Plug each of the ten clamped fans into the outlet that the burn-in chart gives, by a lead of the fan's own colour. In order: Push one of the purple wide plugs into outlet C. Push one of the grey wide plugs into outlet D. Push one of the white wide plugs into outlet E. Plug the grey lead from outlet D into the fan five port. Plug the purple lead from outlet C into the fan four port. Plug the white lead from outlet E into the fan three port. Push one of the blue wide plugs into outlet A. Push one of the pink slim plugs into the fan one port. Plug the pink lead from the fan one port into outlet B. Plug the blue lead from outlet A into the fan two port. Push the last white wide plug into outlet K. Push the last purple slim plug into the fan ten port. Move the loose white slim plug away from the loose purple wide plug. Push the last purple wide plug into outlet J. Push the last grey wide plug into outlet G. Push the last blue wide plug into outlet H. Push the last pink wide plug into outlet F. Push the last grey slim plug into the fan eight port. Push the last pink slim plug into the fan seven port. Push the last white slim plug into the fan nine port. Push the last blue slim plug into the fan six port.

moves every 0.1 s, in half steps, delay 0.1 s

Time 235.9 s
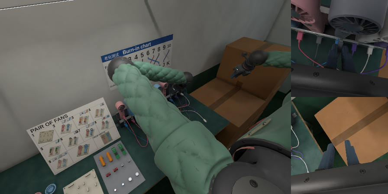C542 R648650464488588545597500525025e759588370 L543684467474588539583499556011e469576376

L494498505
L493498508
L490496511
L487498515502500499500
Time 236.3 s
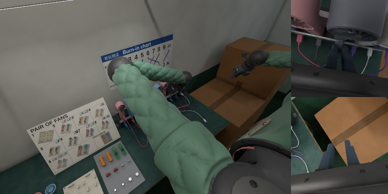C542 R648650464488588545597500525025e759588370 L542684468474589539583500556011e469576376

hold
hold
L497498499
L500498496
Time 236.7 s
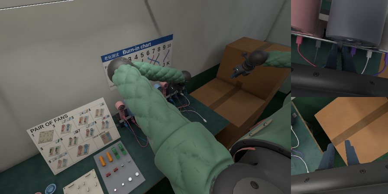C542 R648650464488588545597500525025e759588370 L542684469475589539583499556011e468576376

hold
hold
L500498496
hold
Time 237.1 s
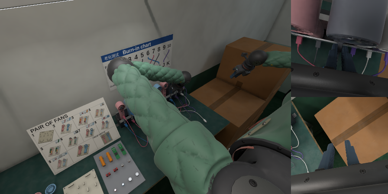C542 R648650464488588545597500525025e759588370 L542684469474588540583499556011e468576376

L500498496500500500510
hold
hold
L500496496
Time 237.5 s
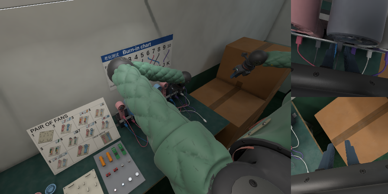C542 R648650464488588545597500525025e759588370 L542684469474588540583499556021e468576376

L502492495
L506476489
L511462475500496500500
L507466453500478500500
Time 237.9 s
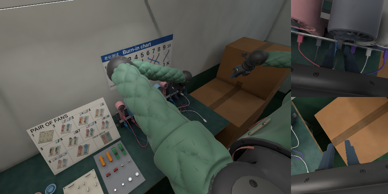C542 R648650464488588545597500525025e759588370 L543680466474588539582499557021e468573375

L502482433500456500500
L496498427500444500500
L491510427498440501500
L488520426498436501500
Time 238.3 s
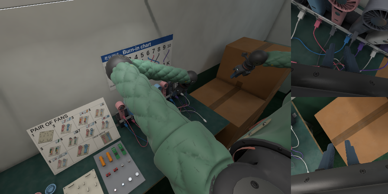C542 R648650464488588545597500525025e759588370 L543679452461588527555499583021e467575375

L487522429498436501500
L488524431498436501500
L489526428500436500500
L489526428500436500500e495546494
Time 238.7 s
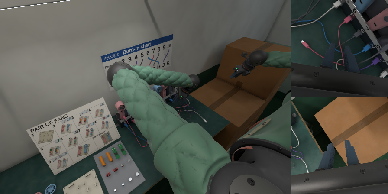C542 R648650464488588545597500525025e759588370 L540685437453588506510499599021e466584374

L490524430498438501500
L492528429498436501500
L493530431500438500500
L494532433500440500500
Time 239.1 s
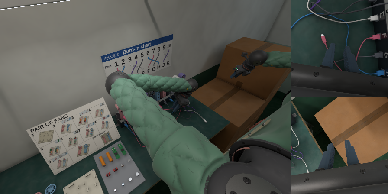C542 R648650464488588545597500525025e759588370 L538691423456588484464499593021e462594371

L494534439499444498500
L496538458499462498500
L499538478498482501500
L500524489498492501500
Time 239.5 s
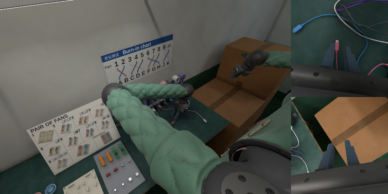C542 R648650464488588545597500525025e759588370 L537700414463588471439500579021e459603367

L500506496500498500500
hold
hold
L498504496500494500500
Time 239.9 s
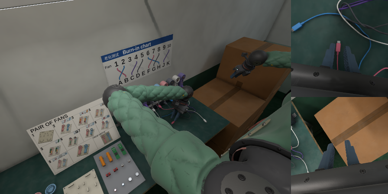C542 R648650464488588545597500525025e759588370 L537701413463588471438500578021e458604366

L498512496500488500500
L499522498500486500500
L499528498502488499500
L501528497502494499500
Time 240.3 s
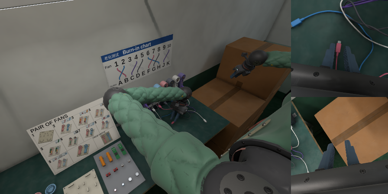C542 R648650464488588545597500525025e759588370 L537706413466588467431500572021e459608365

L498522496
L499512498
L499504498500500500479
L501500497
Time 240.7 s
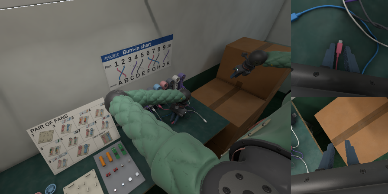C542 R648650464488588545597500525025e759588370 L537709413466588467430500572021e460610365

hold
hold
hold
hold
hold
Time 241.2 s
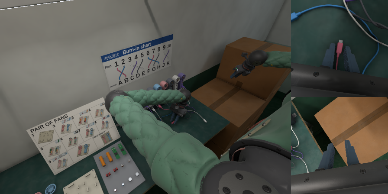C542 R648650464488588545597500525025e759588370 L537709413466588467430500572012e460611365

hold
L499494498
L499472498
L498446496
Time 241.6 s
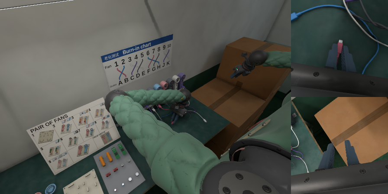C542 R648650464488588545597500525025e759588370 L537707413466588467430500572011e459609365

L498420496
L499402498500502500500
L503396503500512500500
L505400506498526501500
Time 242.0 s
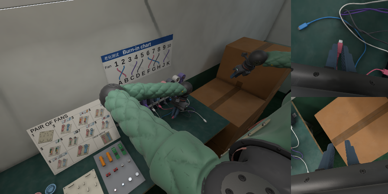C542 R648650464488588545597500525025e759588370 L537689414465589469433500574011e456598366

L507426515498544501500
L509458520500558500500
L510482522500564500500
L509496524500562500500
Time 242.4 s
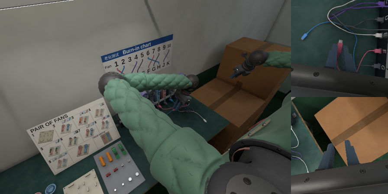C542 R648650464488588545597500525025e759588370 L539678418456588484467501594011e459587370

L506502528503562501500
L504504533502564499500
L501502541500566500500
L499502547500564500500
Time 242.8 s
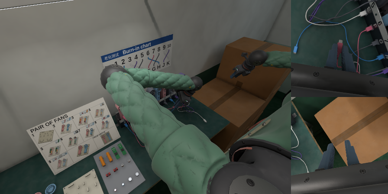C542 R648650464488588545597500525025e759588370 L540679426453588506514501599011e461580372

L495502551502564499500
L493502556502564499500
L489504562502564499500
L484504567500562500500
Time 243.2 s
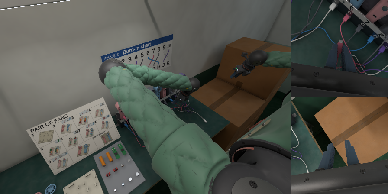C542 R648650464488588545597500525025e759588370 L539681439462588528559500581011e460575371

L480504568500556500500
L474506569502548499500
L471506562501530497500
L472506544
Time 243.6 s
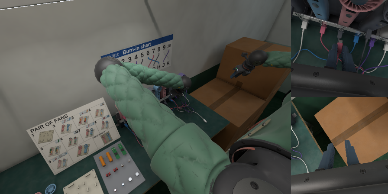C542 R648650464488588545597500525025e759588370 L534683453473588538582500557011e457573369

L482504524
hold
hold
hold
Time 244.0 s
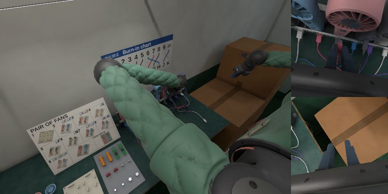C542 R648650464488588545597500525025e759588369 L532684457474588539582500557011e457574369

L492496501504500498500
L487496506505500496500
L485498507
L490498507
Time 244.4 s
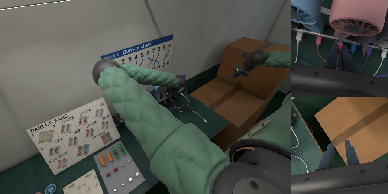C542 R648650464488588545597500525025e759588370 L530684458475588540582497557011e455574368

L493496508
L494496507
L492496510
L489496514
